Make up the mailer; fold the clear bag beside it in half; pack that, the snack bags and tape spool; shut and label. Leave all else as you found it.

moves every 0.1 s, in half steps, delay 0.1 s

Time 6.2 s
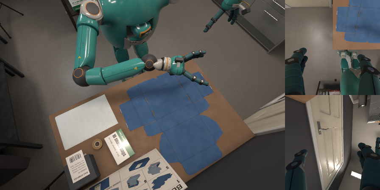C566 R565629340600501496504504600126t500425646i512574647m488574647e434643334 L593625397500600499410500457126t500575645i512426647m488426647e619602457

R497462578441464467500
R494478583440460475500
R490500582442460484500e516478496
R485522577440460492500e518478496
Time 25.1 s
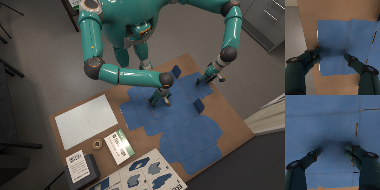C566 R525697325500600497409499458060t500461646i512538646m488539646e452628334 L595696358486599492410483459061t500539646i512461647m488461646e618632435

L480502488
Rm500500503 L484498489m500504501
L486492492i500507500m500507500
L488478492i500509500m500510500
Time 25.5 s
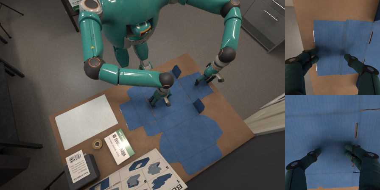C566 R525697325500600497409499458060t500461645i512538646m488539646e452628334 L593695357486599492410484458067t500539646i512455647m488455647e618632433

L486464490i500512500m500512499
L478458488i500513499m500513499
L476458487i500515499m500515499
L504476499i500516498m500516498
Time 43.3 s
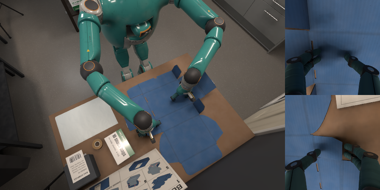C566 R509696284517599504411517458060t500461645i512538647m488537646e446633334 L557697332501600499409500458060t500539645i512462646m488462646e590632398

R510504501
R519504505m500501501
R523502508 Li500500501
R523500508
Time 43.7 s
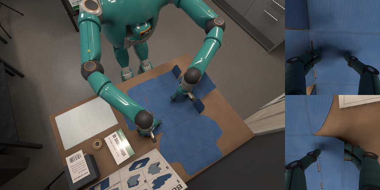C566 R511696285516599504411516458061t500461645i512539647m488539646e448633334 L557697332501600499409500458060t500539645i512462646m488462646e590632398

R518488503501500498500m500499500 Lt500503501
R513470499501500496500
R518454503505500489500
R526448509509500484500
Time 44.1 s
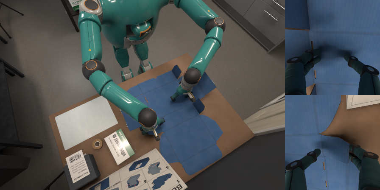C566 R515692287518598504411518458061t500461645i512539647m488538647e449631334 L557697332501600499409501458060t500539645i512462647m488462646e590631398

R543454518i500498499
R560464525499500498500
R574484535486500505500 L501538502
R580506542475500508500
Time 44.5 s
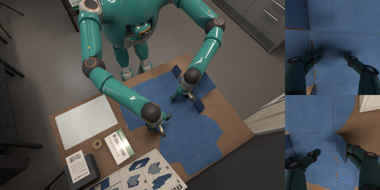C566 R524682291525597506413526459060t500461645i512538646m488539647e451627334 L557697332501600499409501458060t500539646i512462647m488461647e590631398

R582532543478500504500 Li500499500
R577554537488500499500 Lm500503502
R554570523i500500501 Lt500504501
R528562510
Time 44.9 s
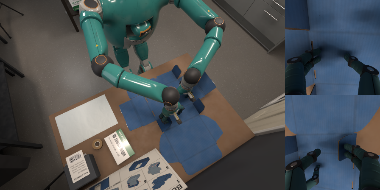C566 R540687300522597492412516456060t500461645i512537646m488539647e461628336 L557697332501600499409501458060t500539646i512462647m488461647e590631398

R506500500i500501500m500498499
R493440496m500498500
R469412498502500501500m500498500e462444486
R447416511504500501500m500499500
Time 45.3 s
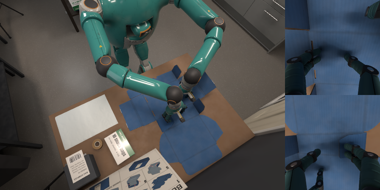C566 R543687301522597491412516456060t500461645i512538646m488538646e463628337 L557697332501600499409500458060t500539646i512462647m488462647e590631398

R428436520508500502500
R418454527509500505500
R412482534509500505500m500501500
R408508541509500505500
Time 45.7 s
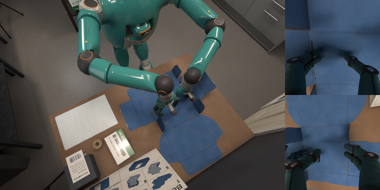C566 R529671307521598495412517456060t500461645i512538646m488537646e447618334 L557697332501600499409500458060t500539646i512462647m488462647e590632398

R405522543509500505500
R407526543507500504500
R409528546508500502500
R410532548508500502500 Lt500505500
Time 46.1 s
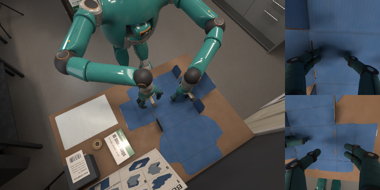C566 R508674317519598499411517457060t500461645i512538646m488538646e425618334 L557697332501600499409500458060t500539646i512462647m488462647e590632398

R419540553507500504500e424496521
R433550556507500504500 Li500498500m500503501
R446560560
R460568557506500502500
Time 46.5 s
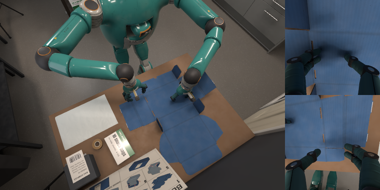C566 R491682329517598503411517458060t500461645i512538646m488538646e408618338 L557697332502600499409501458060t500539645i512462647m488462646e590632398

R480566536 Lm500503502
R496560514 Lt500504501
R503536503
R502514499
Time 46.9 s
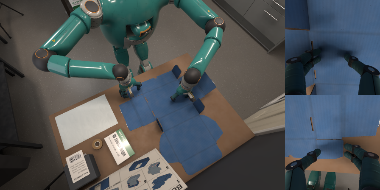C566 R485696339517598505411517459060t500461645i512538646m488538646e403624340 L557697332501600499409501458060t500539645i512462646m488462646e590632398

Ri500500501
Rm500501501
hold
Rm500501502
R503508497i500501501 Lt500504502i500497501
R512506501
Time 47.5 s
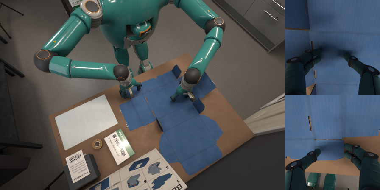C566 R485696339516599505410516459059t500461645i512538646m488537646e403624340 L557697332501600499409501458060t500539645i512462646m488462646e590632398

R521504506
R523506506m500500501
R520504503 Lm500504502
R516498502i500496499m500495500
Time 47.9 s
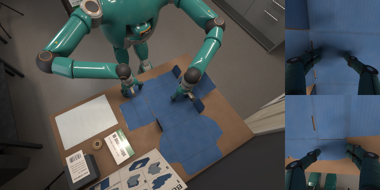C566 R488696340515599505410516459064t500461645i512542647m488543647e406624338 L557697332501600498409500458060t500538646i512462647m488461646e590632398

R512490501i500494499m500493500
R510478501i500492499m500491499 Lt500505500
R510464501501498498500i500490499m500490499 Li500498500
R514454502i500489499m500488499 Lm500505502
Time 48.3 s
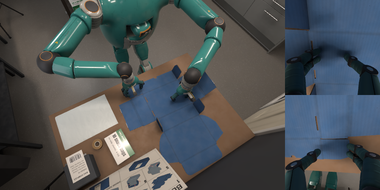C566 R489693340515599505410516459067t500461645i512544647m488545647e407624338 L557697332501600499409500458060t500538646i512462647m488461647e590632398

R515456500i500489499m500488499
R487494488i500489499m500488499e479488509
R461534475i500490499m500489499e460502516
R466556478i500497500m500496499e472516511 Li500500501
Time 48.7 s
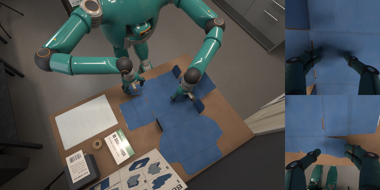C566 R488686340516599505411516458058t500461645i512536646m488536647e406620339 L557697332501600499409501458061t500540645i512461647m488462647e590632398

R491556489i500504501m500504501e496520501
R505536497i500506501m500506501
Li500501500
Rm500505500 Lt500503501
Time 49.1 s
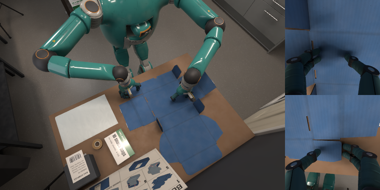C566 R484696338516599505411517458057t500461645i512535646m488534646e403623340 L557697332502600499409501458061t500540645i512461647m488463647e590631398

Ri500503500 Lm500503502
Rm500505500
R504504499i500504501m500505501 Li500501500
R510504501m500506501 Lt500502501
R514504504 Li500502500m500502502
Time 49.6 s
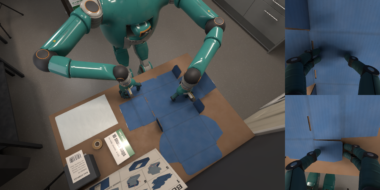C566 R485696338516599505411516458059t500461645i512537646m488537646e403623340 L557697332502600499409501458061t500540645i512461647m488462647e590631398

R515504504
R519504505 Lm500502501
R521502508i500498500m500499501
R519490505503500497500m500496501 Lm500503501
